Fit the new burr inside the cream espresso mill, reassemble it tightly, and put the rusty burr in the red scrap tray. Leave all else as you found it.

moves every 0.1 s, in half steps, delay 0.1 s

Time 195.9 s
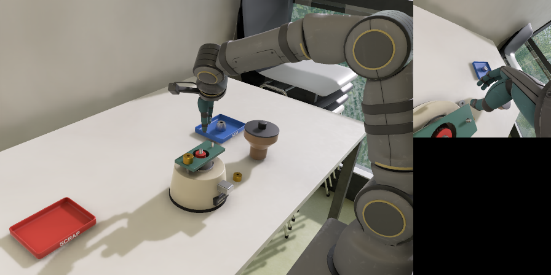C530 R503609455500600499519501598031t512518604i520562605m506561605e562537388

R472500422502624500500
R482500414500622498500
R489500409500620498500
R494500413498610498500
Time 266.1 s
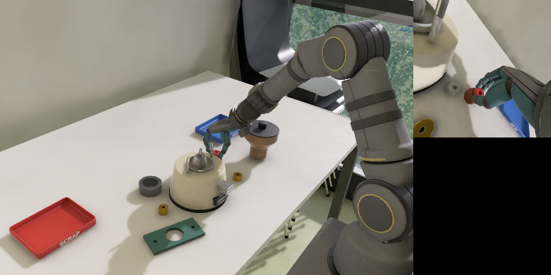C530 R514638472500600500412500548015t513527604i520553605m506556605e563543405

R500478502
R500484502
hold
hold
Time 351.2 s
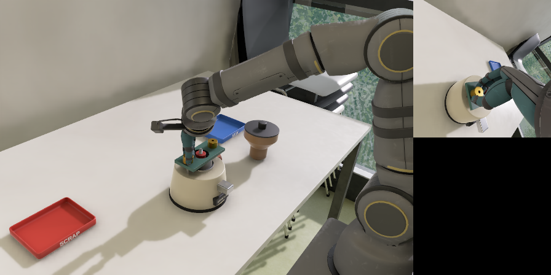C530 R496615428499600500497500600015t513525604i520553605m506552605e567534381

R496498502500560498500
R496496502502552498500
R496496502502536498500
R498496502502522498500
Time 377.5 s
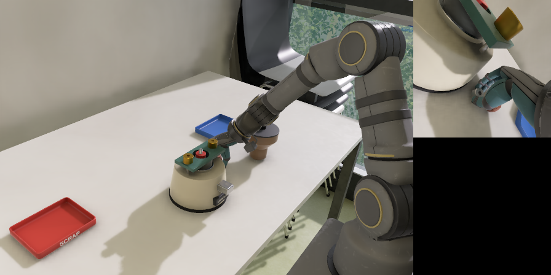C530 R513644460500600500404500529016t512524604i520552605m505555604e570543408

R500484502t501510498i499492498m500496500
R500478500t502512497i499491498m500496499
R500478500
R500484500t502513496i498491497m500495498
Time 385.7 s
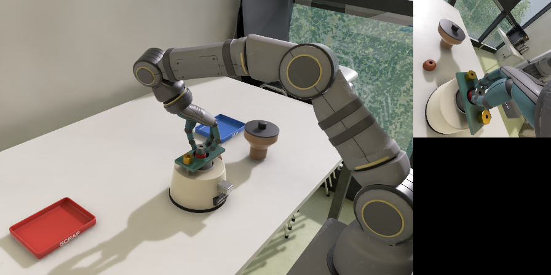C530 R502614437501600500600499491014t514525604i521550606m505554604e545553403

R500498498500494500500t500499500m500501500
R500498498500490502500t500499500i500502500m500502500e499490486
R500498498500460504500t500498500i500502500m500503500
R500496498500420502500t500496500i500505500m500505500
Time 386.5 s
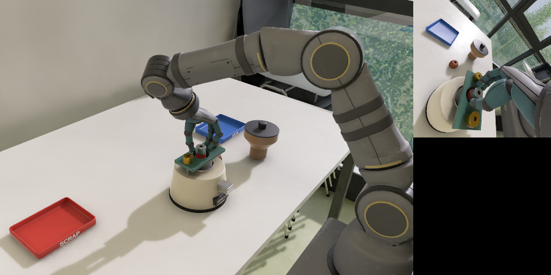C530 R502613437499600500576500565031t513517605i521561605m506561605e554541392

R500498500500370500500t500501500
R502500500500370500500
R500500500500370500500
R500500500500372500500
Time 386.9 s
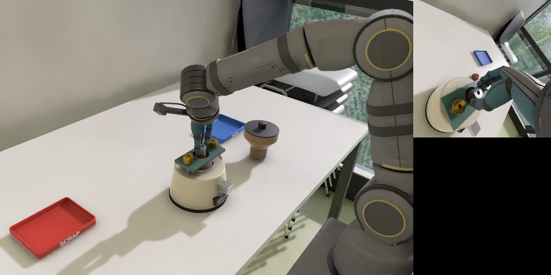C530 R502613436500600500506500600030t513518605i520561605m506560605e569533382

R500500500500386500500
R500500500500402500500
R500498502500416502500
R500498502500422502500
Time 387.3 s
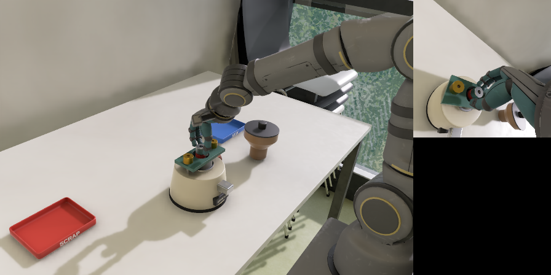C530 R503613436500600499445501583030t513518605i520561605m506560605e577532376

R500498504500426502500
R500500504500428500500
R498500504500428500500
R498500502500418500500
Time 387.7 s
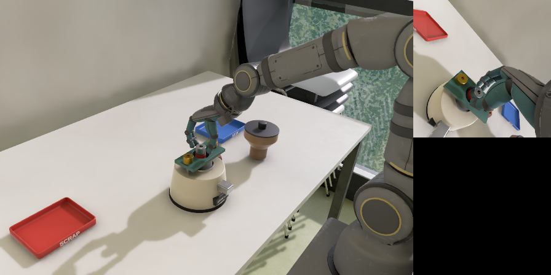C530 R503613436500600499417501556030t513518605i520561605m506560605e578532376

R496498500500402502500
R496498500500388502500
R496498502500378504500
R500498502500372502500e456530585
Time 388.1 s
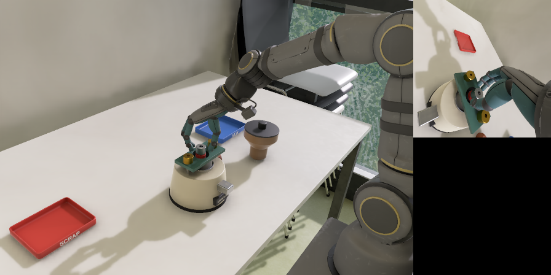C530 R502613436501600500400501490030t513518605i520561605m506560605e572534386

R500500502500370502500
R502500502500370500500
R502500500498370500500
R502500500498370500500
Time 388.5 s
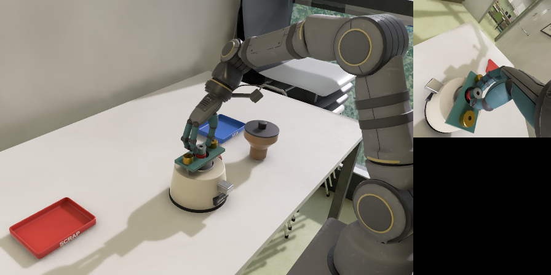C530 R502613437500600500438500422030t513518605i520561605m506560605e563541402

R500502500498370500500
R500504500500370500500
R500504500500370500500
R500504500500386500500t500505500i500495500m500495500
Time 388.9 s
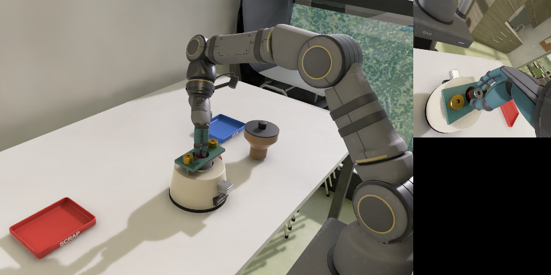C530 R502613436500600500514500401030t513518605i520561605m506560605e552553410

R500504500500418500500
R500502500500452500500t500505500i500495500m500494500
Rt500505500i500495500m500494500
R500500500i500495500m500494500
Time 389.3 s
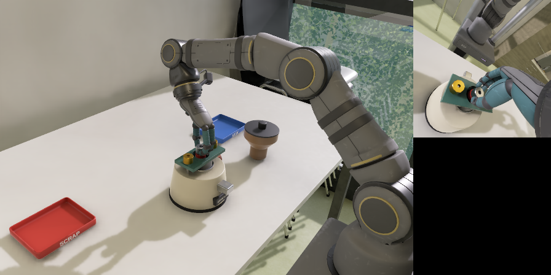C530 R502614436500600500550500414019t513523605i520556605m506555606e548556411

Rt500499500i500495500m500499500
R500500500500500500500t500502499i499499500m500498499
Rt500509498i499497499m500495498
R500500502500520500500t501516496i498495498m499492497
R500500502500562500500i499494498
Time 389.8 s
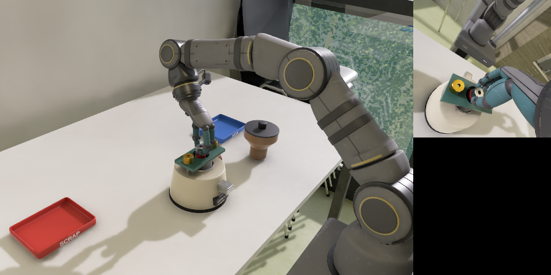C530 R502614436500600500551500414017t513523605i520553606m506553606e548556411

R500500500500602500500i499493498m499492497
R500500500500624500500
R500500500500630500500t501515496
R500500500500632500500t501516495i498493498
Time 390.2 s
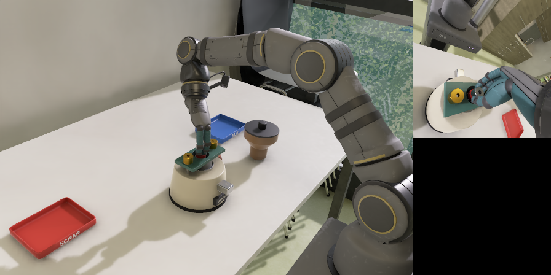C530 R502614436500600500493500400015t513524605i521553605m505552605e557549409

R500500500500632500500t501515495
R500500500500630500500t501516495
R500500500500630500500t502518494i499492497m500492496
R502500500500630500500t502520493i499491497m500491496
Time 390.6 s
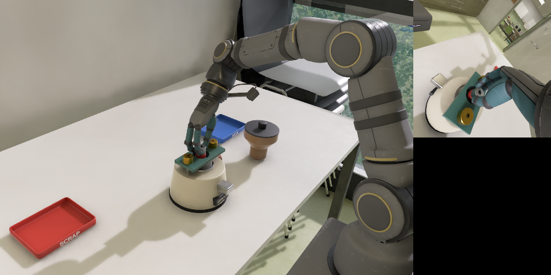C530 R502614436500600500430501429015t512524605i520553605m505552605e565540401

R502500500500630500500
R502500500500630500500t503520493
R502500500500620500500
R500500500500600500500
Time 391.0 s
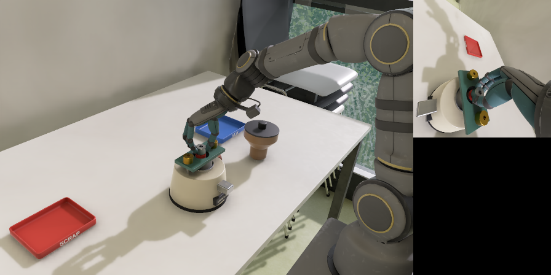C530 R502614437501600500401501512014t512525604i521553605m505553606e575533382

R500500500500580500500
R500500500500568500500
R500500500502564500500
R498500498502564498500
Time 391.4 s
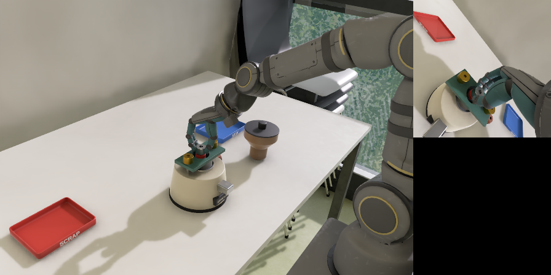C530 R503614437500600499417500555014t512526604i521553605m505553606e577532377

R498500500500566498500
R498500500500566498500t503517494i497489496m500489495
R498500500500580498500
R498500500502600498500
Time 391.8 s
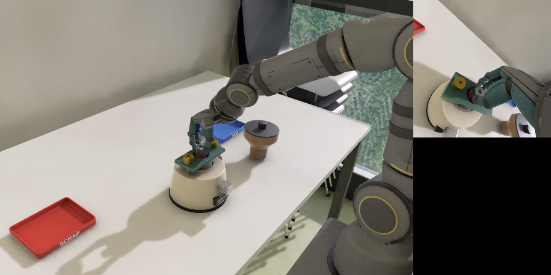C530 R503614436499600499445501584014t512526604i521553605m505553606e577532376

R498500502502620498500
R498500502502628498500
R500500502502632498500
R500500502502632498500
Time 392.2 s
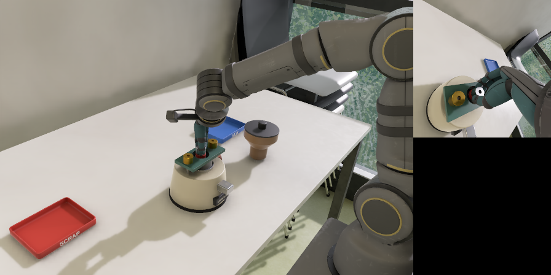C530 R502614436499600499519501598015t513526604i520553605m504553605e565535385

R500500502500632498500
R500500502500630498500
R500500502500630498500
R500500500500630498500
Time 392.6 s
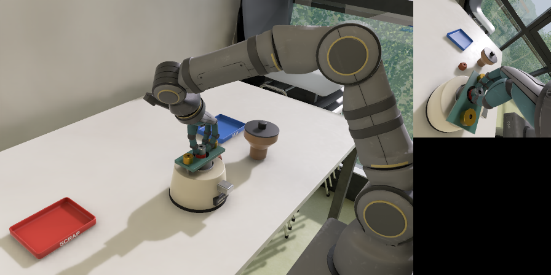C530 R502614436499600500584501554015t513525604i520553605m504552605e550544395

R500500500500612498500
R500498500500584498500i498490497m500491496
Rt500508498i499495499m500496499
R500496502500512500500t499500500i500501500m500501500
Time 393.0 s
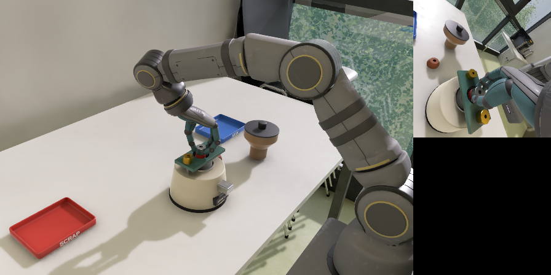C530 R502614436500600500600500493015t513525604i520553605m504552605e544552400

R502494500500468500500t500499500
R502494500500422500500t500498500i500502500m500502500
R500494500500388500500t500498500i500502500m500502500
R500494502500372500500t500497500i500503500m500503500
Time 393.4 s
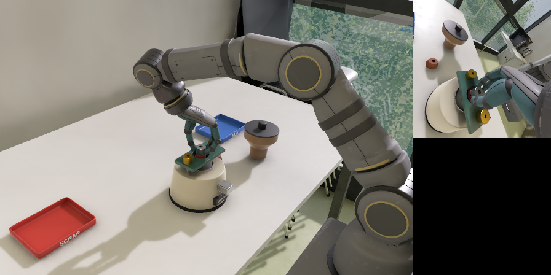C530 R502614436500600500600500508019t514523604i520555605m504554606e545550398

R500494502500370500500t499495500i500504500m500506500
R502496500500370500500t499496500i500504500m501505500
R502496500500370500500
R502498500500370500500
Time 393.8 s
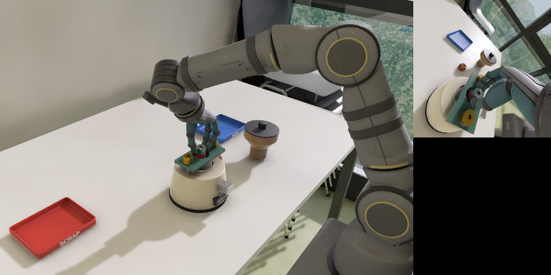C530 R502613437500600500556500583028t513518605i520559605m505560606e561537387

R500498500500370500500
R500500500500370500500
R500500500498382500500
R500500500498400502500
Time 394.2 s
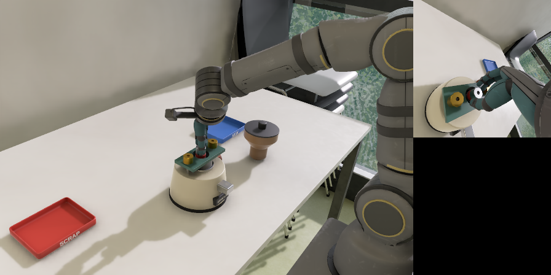C530 R502613436500600500480500598030t513518605i521560605m505560606e574532378

R498498502500416502500
R498498502500424502500
R500498504502428500500
R500500504500428500500
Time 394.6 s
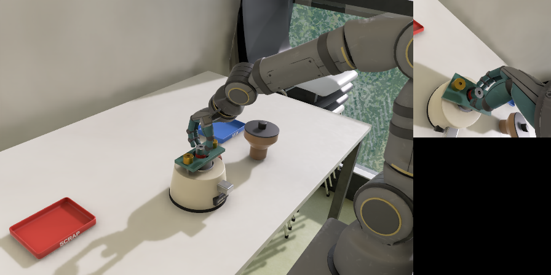C530 R502613436500600499433501575030t513518605i521560605m505560606e578532376

R500500502500428500500
R498500502500422500500
R498498502500408502500
R498498502500394502500
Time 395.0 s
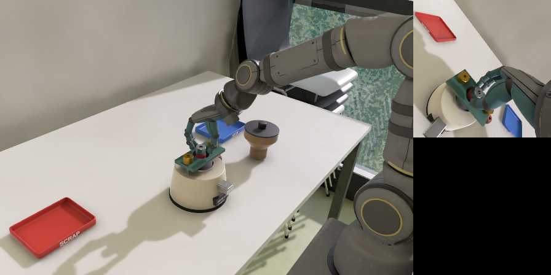C530 R503613436501600500408501538030t513518605i521560605m505560606e576532380

R496496502500380504500
R498498502500372502500
R500498502500370502500
R500500500498370500500e449546589
